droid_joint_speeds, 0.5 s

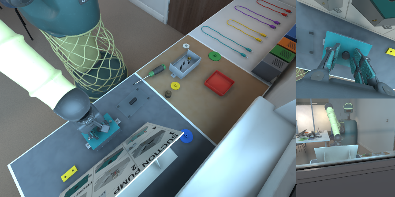R joints 142 25 -5 105 -28 -36 13, 702 -441 71, 0 0 -100, -17 -99 0, 40. Torso joints 530. Camera 960 -454 645, -28 37 -89, 80 60 -1

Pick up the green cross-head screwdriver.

[0.03, 0.00, 0.00, 0.00, 0.01, -0.03, -0.01, 0.48, 0.000]
